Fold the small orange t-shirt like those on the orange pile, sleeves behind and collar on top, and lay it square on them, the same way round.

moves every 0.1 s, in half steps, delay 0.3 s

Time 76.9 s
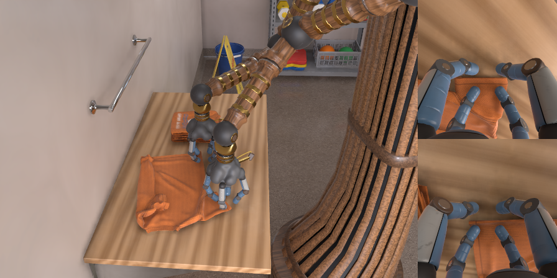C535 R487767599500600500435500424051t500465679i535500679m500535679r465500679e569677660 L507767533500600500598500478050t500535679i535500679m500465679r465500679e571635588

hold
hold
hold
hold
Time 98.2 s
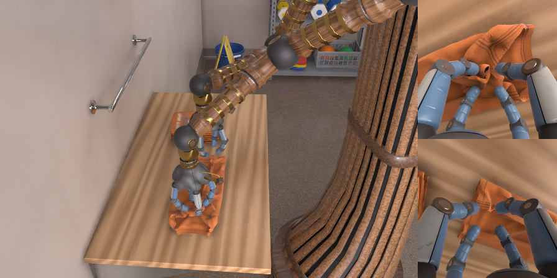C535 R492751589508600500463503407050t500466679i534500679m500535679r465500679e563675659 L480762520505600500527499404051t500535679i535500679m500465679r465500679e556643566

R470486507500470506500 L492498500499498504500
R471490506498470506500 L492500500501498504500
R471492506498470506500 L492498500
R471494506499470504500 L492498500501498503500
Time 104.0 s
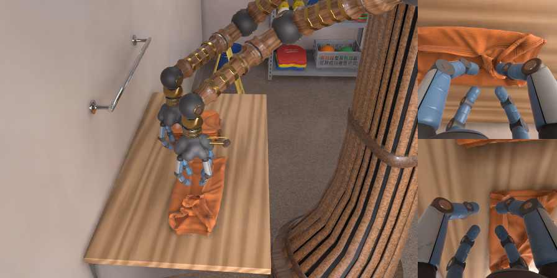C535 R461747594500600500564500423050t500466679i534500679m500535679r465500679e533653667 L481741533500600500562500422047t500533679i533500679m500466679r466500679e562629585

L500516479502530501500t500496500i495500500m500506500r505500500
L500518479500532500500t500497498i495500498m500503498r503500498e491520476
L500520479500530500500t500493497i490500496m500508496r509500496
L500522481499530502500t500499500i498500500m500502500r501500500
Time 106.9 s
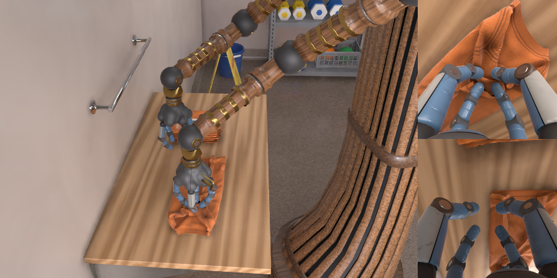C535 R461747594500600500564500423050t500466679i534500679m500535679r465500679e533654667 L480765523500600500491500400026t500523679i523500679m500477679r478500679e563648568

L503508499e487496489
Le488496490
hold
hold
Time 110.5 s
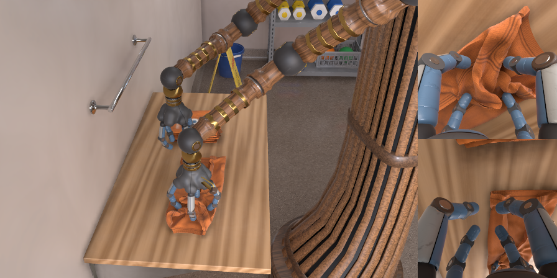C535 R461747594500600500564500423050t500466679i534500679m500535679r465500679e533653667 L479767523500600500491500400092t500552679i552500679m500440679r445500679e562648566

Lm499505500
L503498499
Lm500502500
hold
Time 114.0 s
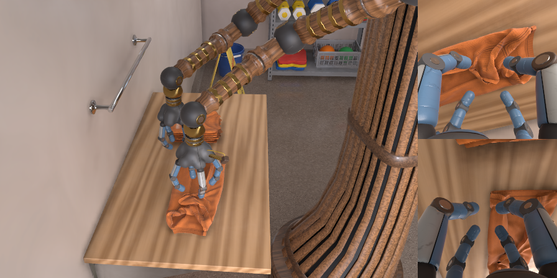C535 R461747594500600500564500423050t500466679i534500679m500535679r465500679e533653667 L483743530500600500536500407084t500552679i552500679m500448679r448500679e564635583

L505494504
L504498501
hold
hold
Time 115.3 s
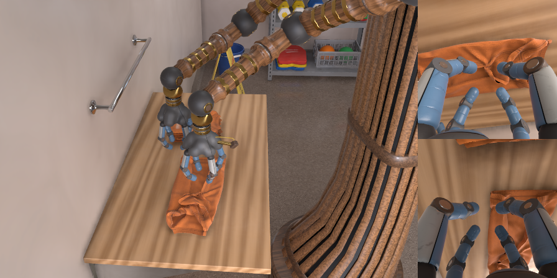C535 R461747594500600500564500423050t500466679i534500679m500535679r465500679e533653667 L491741542500600500548500412052t500536677i536500677m500465677r464500677e573631593

L531500549501492498500t500498499i497500499m500503499r503500499
L529500549500492500500t500491497i488500495m500512495r512500495
R503498497 L527502548500492500500t500501500i499500500m500501500r500501500
L526502550500494500500t500505502i507500503m500493503r493500503e522488517
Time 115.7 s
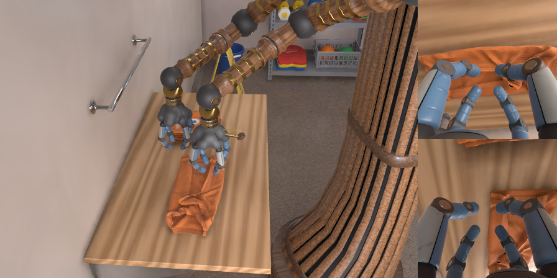C535 R461747594500600500564500423050t500466679i534500679m500535679r465500679e532653667 L497742553500600500553500415046t500534678i532500678m500468678r467500677e580628599

R503498497 L526502550500494500500t500506503r491500504e522486517
L524504550500494500500e522490515
R503496497 L524506550500494500500e521492513
R504496495 L524506551500494500500
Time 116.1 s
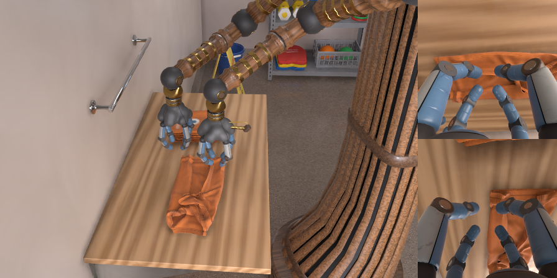C535 R461747593500600500564500423050t500466679i534500679m500535679r465500679e532653666 L502742564500600500558500418048t500535678i533500678m500467678r467500678e587626604

L524506551500496500500
R503498497 L522508551500496500500
R503496497 L520508548500496500500
L518506543500496500500
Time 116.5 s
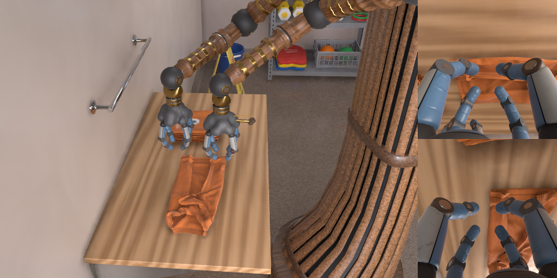C535 R461747593500600500564500423050t500466679i534500679m500535679r465500679e532653666 L506744574500600500561500421050t500535679i535500679m500466679r466500678e593624607

R503498497 L514506536502496501500
R503498497 L511504526e497494503
L507502517
L504500508500498500500
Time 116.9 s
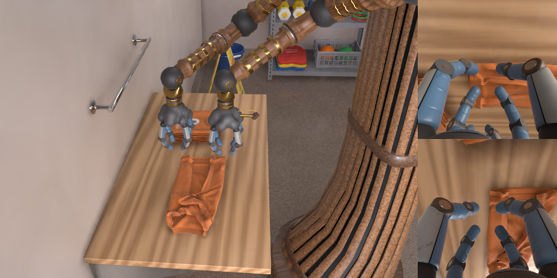C535 R462746593500600500564500423050t500466679i534500679m500535679r465500679e532653666 L510746584500600499564500423050t500535679i535500679m500466679r466500678e598624609

L504500501
hold
hold
R503502499 L503502497
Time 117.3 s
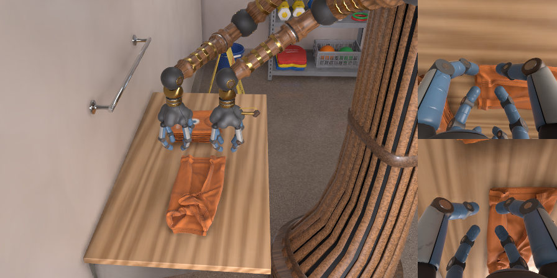C535 R462746592500600500564500423050t500466679i534500679m500535679r465500679e532653666 L510747588500600500565500424050t500535679i535500679m500466679r466500678e598623609

R503514499e497516497 L503514497e492518498
R503530497e497532497 L503532499e492536498
R503544497e497542495 L503546499e493548496
R501548498e497542495 L501548498e492548493
R503544499e497542497 L503544499e493546496
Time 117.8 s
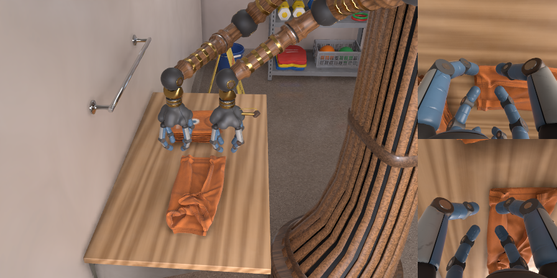C535 R462750592500600500564500423050t500466679i534500679m500535679r465500679e532657666 L511751587500600500565500424050t500535679i535500679m500466679r466500678e598627609

R503538499e498542499 L503540499e494544498
R502534501e498542499 L503536499e496542499
R503526499e497538501 L503526499e495536503
R503512499 L502510501
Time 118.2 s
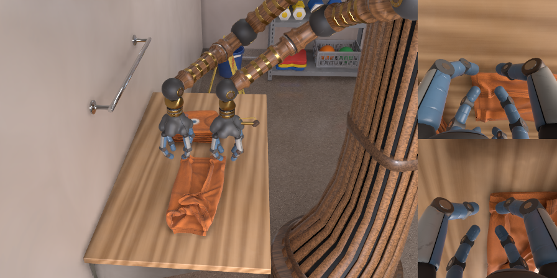C535 R462760592500600500564500423050t500466679i534500679m500535679r465500679e532666665 L510760587500600500565500424050t500535679i535500679m500466679r466500678e598636609

hold
hold
hold
L503500497
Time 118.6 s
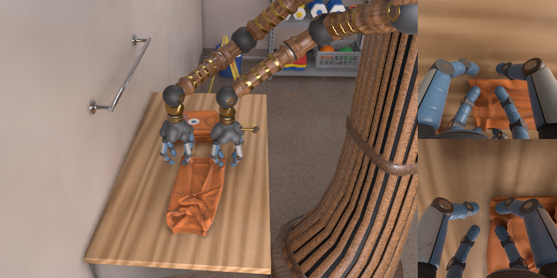C535 R461764592500600500564500423050t500466679i534500679m500535679r465500679e532671666 L510764588500600500565500424050t500535679i535500679m500466679r466500678e598640610

hold
R503500497 L503502499
R505504497500498500500 L503504499
R505506497 L501506496500502500500
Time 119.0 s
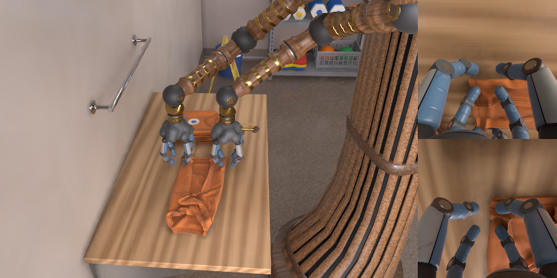C535 R462764592500600500564500423050t500466679i534500679m500535679r465500679e532671666 L511764587500600500565500424050t500535679i535500679m500466679r466500678e598641609

R506506495 L501506498
R506506495 L501506498
R505504497 L503504499
L503502499
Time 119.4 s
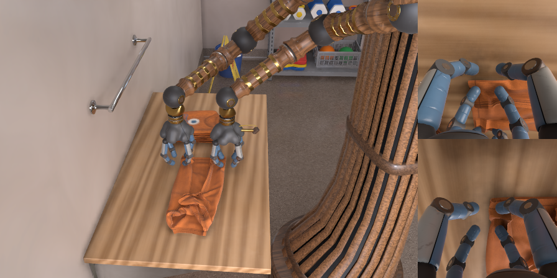C535 R462766592500600500564500424050t500466679i534500679m500535679r465500679e532672665 L510766587500600500564500423050t500535679i535500679m500466679r466500678e598642609

hold
hold
R503500499m500499500
R503502497i501500500 L503500499
R503502497 L503504499
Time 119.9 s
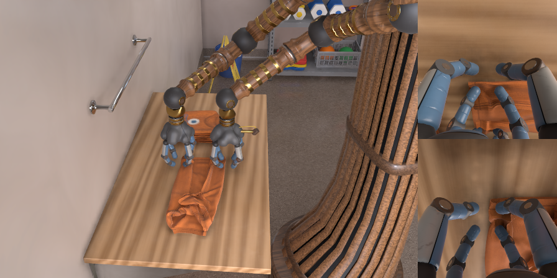C535 R463767592500600500564500424050t500466679i534500679m500535679r465500679e533672665 L510767587500600500564500423050t500535679i535500679m500466679r466500678e598642608

R503502499 L503506499
R502504501i501501500m500501501 L503504499
L503504499
Lr499500501
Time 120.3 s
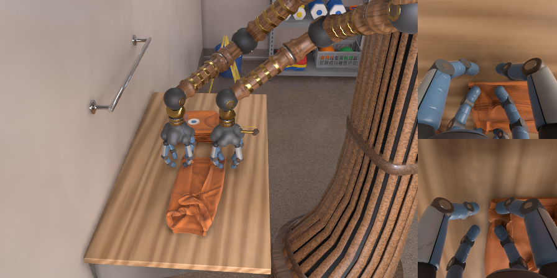C535 R463767591500600500564500424049t500466679i534500679m500534679r465500679e533672665 L510767587500600500564500423049t500535679i535500679m500466678r466500678e598643608

R503504499i502501500m501502500 L503504499
Lm500499501
R503502499502500501500 Lm500498501r498500501
Ri502501501
R502504501
Rm501502502
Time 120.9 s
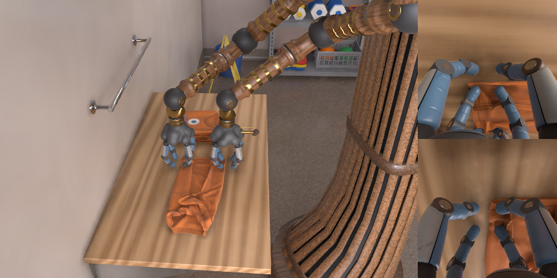C535 R463767591500600500565499424049t500466679i535500678m500534678r465500679e532672664 L510768587500600500564500423049t500535679i535500679m500466678r466500678e598643608

Ri501501502 Lr497499501
Rm501502502
R503504499 Lm500497502r497499502
Ri502501501m500503501
Rt500504500i498500501m500498501r503500500 Lt500497500i498500500m500501501r500499501
R505504497t500506500i495500500m500495500r505500500 L501504496t500495500i496500500m500504500r504500500
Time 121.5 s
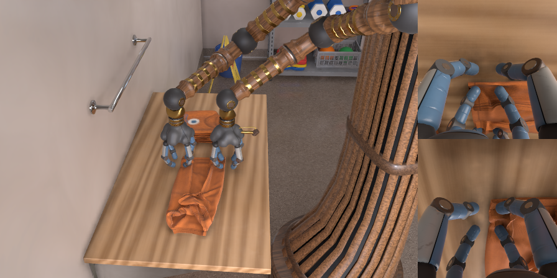C535 R462767591501600500565500424049t500466679i534500679m500534679r465500679e532672664 L510767587499600500564500423049t500535679i535500679m500466679r466500679e598643608

R506504495t500506500i495500500m500495500r506500500 L499504496t500495500i496500500m500505500r505500500
R506504495t500506500i494501500m500495500r506500500 L497504495t500495500i495500500m500505500
R506504495t500506500i495501500m500495500r506500500 L497504495t500495500i495500500m500504500r504500500
R506504495t500506499i495501500m500496500r506500499 L500504494t500495500i495500500m499504500r504499500
R506504495t500506499i495501500m500496500r506500499 L500504494t500495500i495500500m499504501r504499501
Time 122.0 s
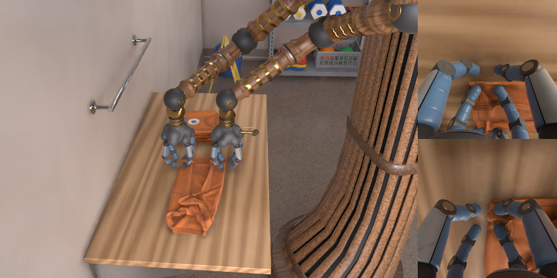C535 R463767591501600500565500424038t500472679i530499679m500529679r471500679e532672664 L510768587500600500564500423040t500530679i531500679m501470679r470501678e597643608

R506502495t500505500i496501501m500496501r505500500 L498504493t500495500i495500500m499504501r504499501
R506502495t500504500i496501500m500496500r504500500 L497504495t500495500i495500500m499504500r504500500
R506504495t500505500i495501500m500495500r505500500 L497504495t500495500i495500500m499505500r505500500
R506504495t500505500i495501500m500495500r505500500 L498504493t500495500i495500500m499504500r504499500
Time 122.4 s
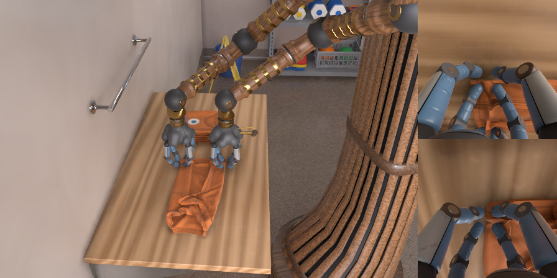C535 R464767590501600500565500424023t500481679i523499679m500523679r478500679e532672664 L509767586500600500564500423026t500522679i524500679m501476679r475500679e596643607

R506502495t500505500i495501500r505500500 L498504493t500495500i495500500m499504501r504499501
R506504495t500505500i495501500m501496500r505500500 L497504495t500495500i494500500m499504501r504499501
R506504495t500505500i495501500m501495500r506500500 L497504495t500495500i494500500m499505501r504499501
R506504494t500506500i499501500r506500500 L498504493t500494500i494500500m498505500r505499500
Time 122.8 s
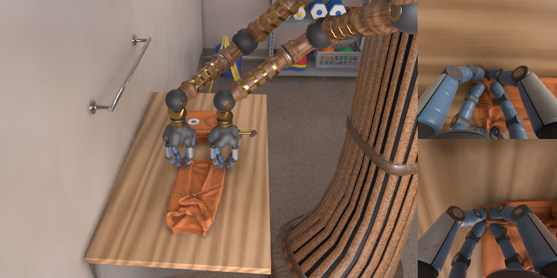C535 R465767589501600500565500424014t500486679i518499679m499519679r483500679e533673664 L508768585500600500564500423016t500517679i519500679m501481678r480501678e595644607

R506504494t500507499m501495500r506500499 Lt500494500i494500500m498506500r506498500
R506504494t500503499m501494500r508500500 L498504493t500494499i493500499m497501499r506498499
Rm501497499r509500500 Lt500492500i491500500r507498500
Rm501500499r510500499 Lt500492499i490500499r507499499
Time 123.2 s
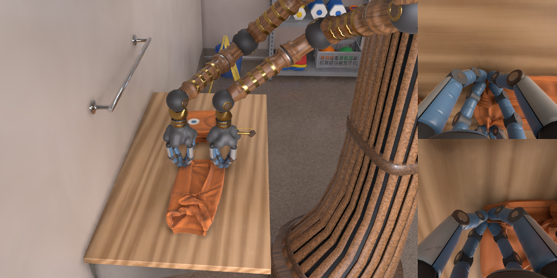C535 R466767588500600500565500424005t500490681i516499679m499515679r488500680e533673663 L507767585500600500564500423005t500510680i514500681m503486680r485502680e594644607

R504506499t500514493i487502493m500486492r517500489 L503504497i489501498r508499500
R504506499t500523486i474502484m500473483r529500477 Lr510500499
Rt500529480i466502475m500464474r538499467 L503506499i491501496m499504498
Ri468503477m501466475r538498469 L503506499t500482491i477501487m499516491r519500487
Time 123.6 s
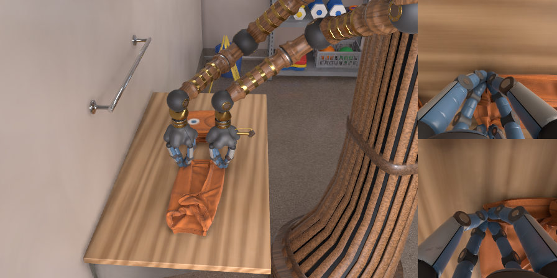C535 R466767588500600500565500424006t500489681i516498679m500514679r491500683e533673663 L506767584500600500564500423005t500508683i511499683m501484680r488500681e594643606

Ri469503477r537498470 Lt500472485i464501478m499529482r531500476
Lt500466479i457502469m499535475r539500467
hold
Lt500467479r539500469
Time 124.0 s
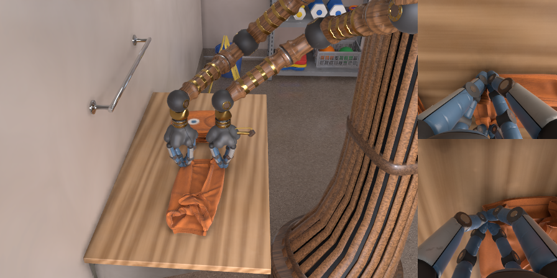C535 R466767588500600500565500424000t500492680i513497677m499512678r491501681e533673663 L506767584500600500564500423003t500508683i507497682m501486679r490500682e594643607

Li457503469
hold
hold
Lt500468480
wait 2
R503500499 L503500497
R503494499 L503496497
R501488496 L502490494
R502480494 L502480494
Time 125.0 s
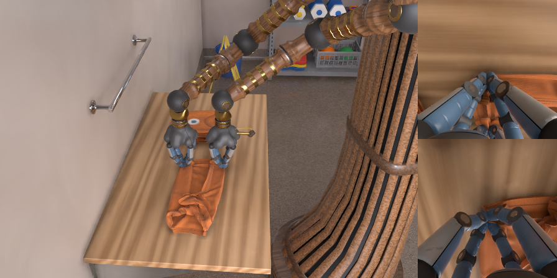C535 R466767588500600500565500424000t500492680i513497677m499512678r491501681e533673663 L506767584500600500564500423002t500507682i508497683m501486679r490499681e594643607

R502472492 L502474492
R500466492 L501470490
R499466489 L500468487
R500468487 L500468485
